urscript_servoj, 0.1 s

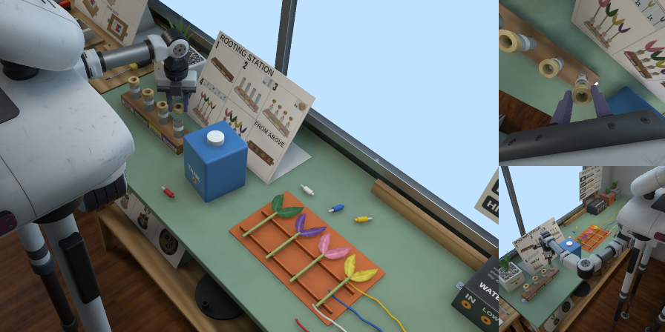R joints -86 88 89 101 91 92 116, 657 302 145, 0 0 -100, 76 -65 0, 34. Torso joints 667. Base. Camera -22 -692 1156, 49 48 -72, 75 -66 6
servoj([-1.5036, 1.5427, 1.5462, 1.7555, 1.5955, 1.5998, 2.0223])
rq_move(175)
set_torso([0.667])
set_base([0.000, 0.000, 0.0000])

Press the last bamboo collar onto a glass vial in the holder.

servoj([-1.5063, 1.5404, 1.5493, 1.7516, 1.5969, 1.5980, 2.0273])
rq_move(254)
